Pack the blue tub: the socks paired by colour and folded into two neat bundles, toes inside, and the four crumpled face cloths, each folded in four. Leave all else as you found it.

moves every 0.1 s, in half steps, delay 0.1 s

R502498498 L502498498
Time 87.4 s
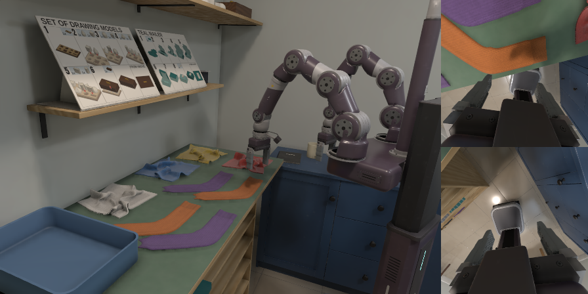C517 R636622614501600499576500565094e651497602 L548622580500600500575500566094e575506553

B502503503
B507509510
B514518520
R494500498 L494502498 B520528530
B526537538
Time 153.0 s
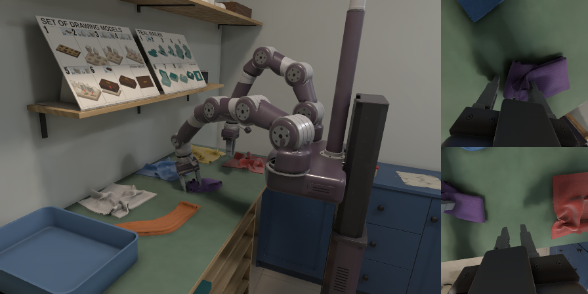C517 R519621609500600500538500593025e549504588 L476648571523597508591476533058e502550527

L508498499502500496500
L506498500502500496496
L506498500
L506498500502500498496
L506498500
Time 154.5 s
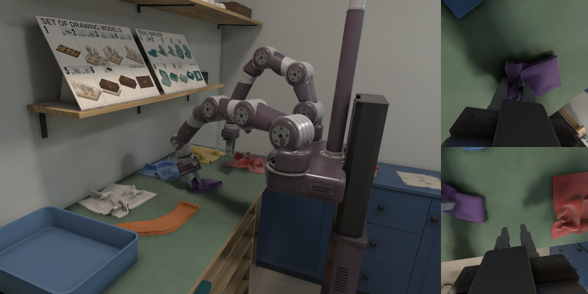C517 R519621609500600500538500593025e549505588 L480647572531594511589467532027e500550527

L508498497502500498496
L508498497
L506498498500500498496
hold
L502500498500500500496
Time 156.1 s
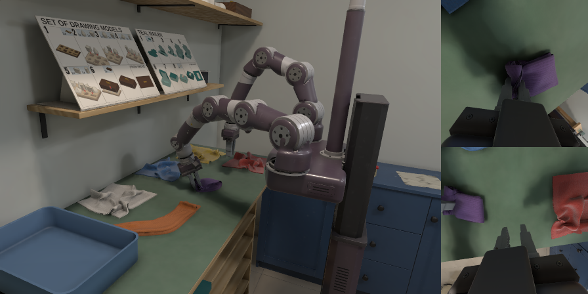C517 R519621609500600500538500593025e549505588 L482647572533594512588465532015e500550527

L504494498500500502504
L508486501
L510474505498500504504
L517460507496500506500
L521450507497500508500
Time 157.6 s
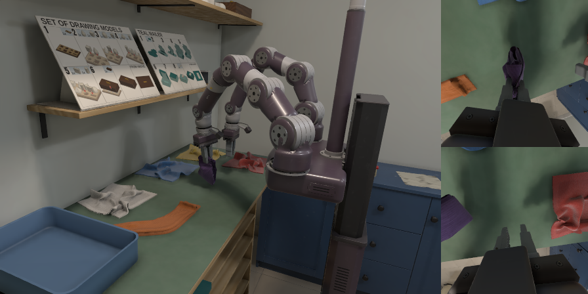C517 R519621609500600500538500593025e549505588 L492615572512599512575483564013e516511523

L488474471502464500500
L487474463500464500504
L485476459500464498500
L483478457502466498500
L481480455502466500500
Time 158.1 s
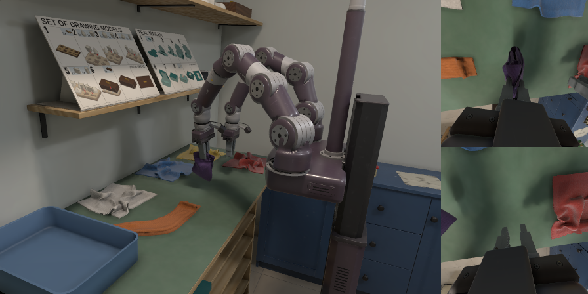C517 R519621609500600500538500593025e549505588 L488609563508598517549481585013e517503515

L480482451500464500500
L480484451500464500500
L481486453502464500500
L481486455502464500500
L481488457502466500500
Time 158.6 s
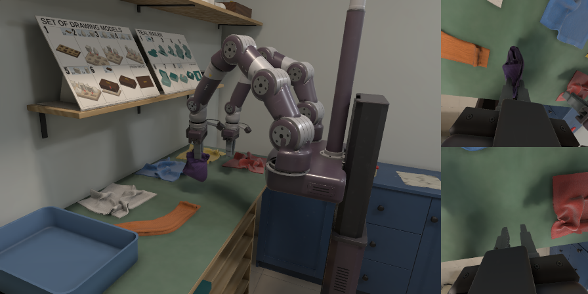C517 R519621609500600500538500593025e549505588 L482605551502598521517479596012e517497506

L483488459502466500500
L483488461504464502500
L481488463504466504500
L481490463504466506500
L479490463506466506500
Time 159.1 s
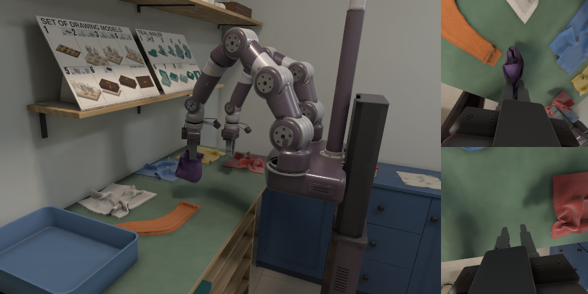C517 R519621609500600500538500593025e549505588 L477602540494597524486476596012e518493499

L477490466506466504500
L475490466506466504500
L473490464506464506500
L473490466506464506500
L473492466506466504500
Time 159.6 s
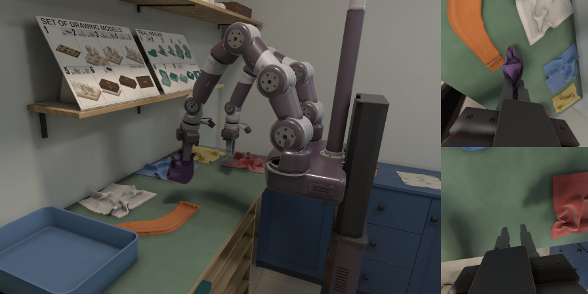C517 R519621609500600500538500593025e549505588 L470599531481595526456469584012e518490493

L471492466506466504500
L470492466506464506500
L468492466506464506500
L468494466506466504500
L468496466506466504500
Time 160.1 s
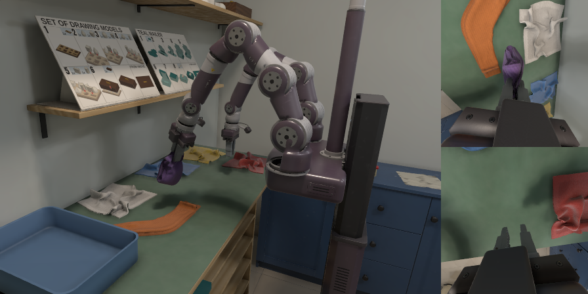C517 R519621609500600500538500593025e549505588 L461598522470592524433462564012e517490489

L468494466506466506500
L468496466506466506500
L470498470504468506500
L476498476504474504500
L485498483502484502500
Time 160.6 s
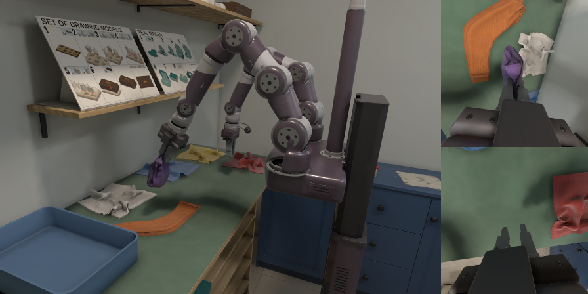C517 R519621609500600500538500593025e549505588 L452597514460590518419456538012e514490487

hold
hold
L502498498500498500500
hold
hold
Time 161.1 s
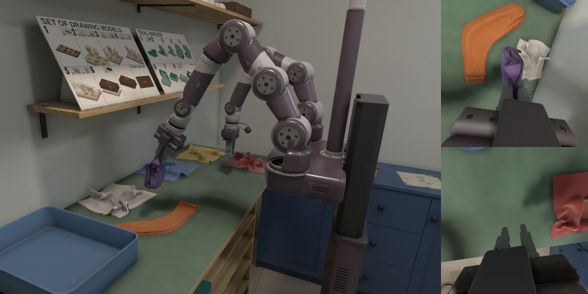C517 R519621609500600500538500593025e549505588 L450597512459590517417456534012e514490487

hold
hold
hold
L504498500
hold
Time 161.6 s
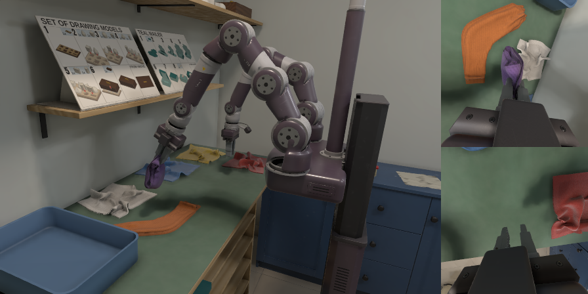C517 R519621609500600500538500593025e549505588 L450597512459590517417456534012e514490487

hold
hold
hold
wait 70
B500503500
B500511500
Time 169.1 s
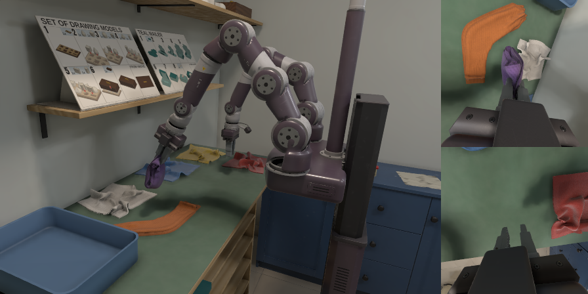C517 R519621609500600500538500593025e549505588 L450597512459590516417456534012e514490487

B500522500
B500534500
B500545499
B499553499
B499559499
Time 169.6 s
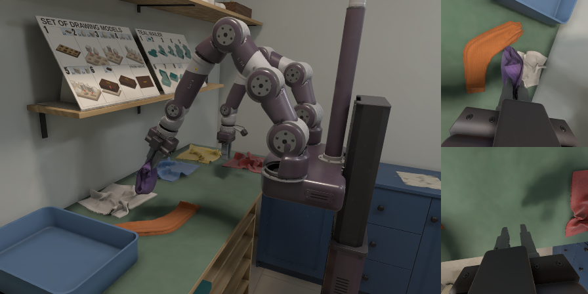C517 R511621590500600500538500593025e542505569 L443597494459590516417456534012e506490468

B500562499
B500564499
B499563500
B499560500
B500554499
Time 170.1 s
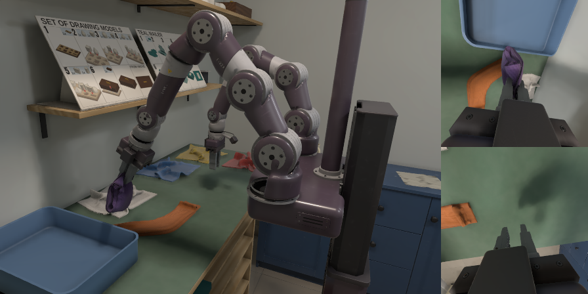C517 R499621558500600500538500592025e529505537 L430597461459590517417456534012e494490437

B500547499
B500538500
B500528500
B500516500
hold
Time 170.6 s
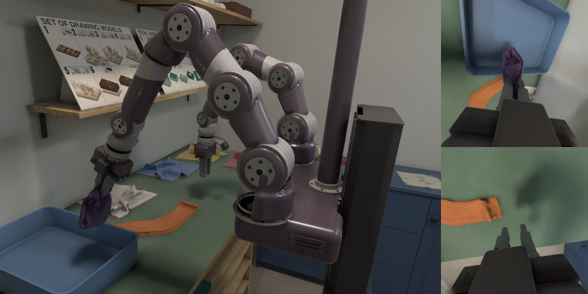C517 R492621540500600500538500592025e522505520 L423597444459590517417456534012e487490420

hold
hold
hold
hold
hold
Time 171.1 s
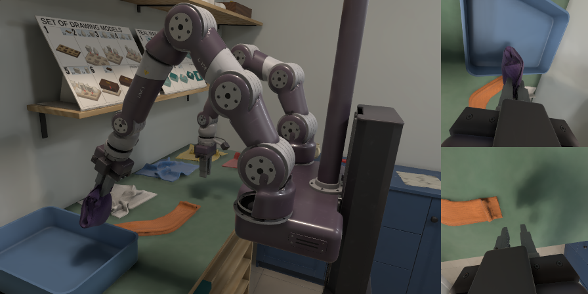C517 R492621541500600500538500592025e522505520 L423597445459590517417456534012e487490420

hold
hold
hold
hold
hold
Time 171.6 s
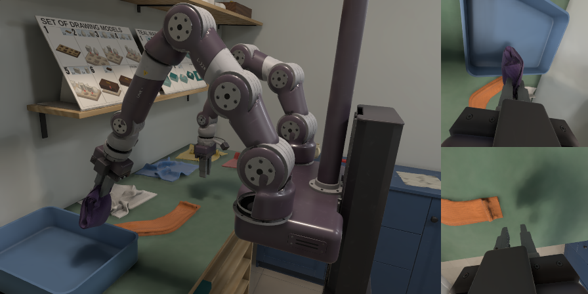C517 R492621541500600500538500592025e522505520 L423597445459590517417456534012e487490420

hold
L500498498
L486502501502498502500
L470508506
L453514509502496504500
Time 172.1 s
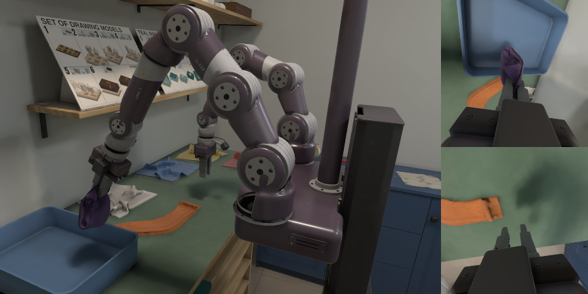C517 R492621541500600500538500592025e522505520 L420598445459589517417455533012e484492420

L439518512504494506500
L435520513506492506500
L437522515504494506500
L439522516505494508500
L441522516505494508500
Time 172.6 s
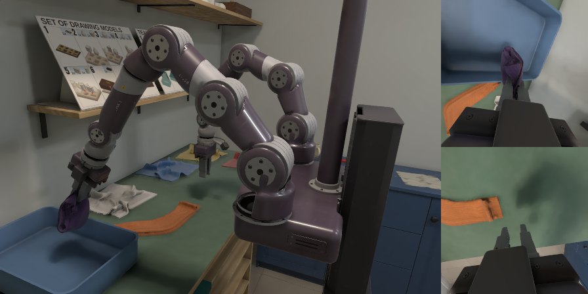C517 R492621541500600500538500592025e522505520 L402604449454587518417451527012e473502423

L445524518504494506500
L445526520506494506500
L445528522507494508500
L443530522505496508500
L444530524505498508500
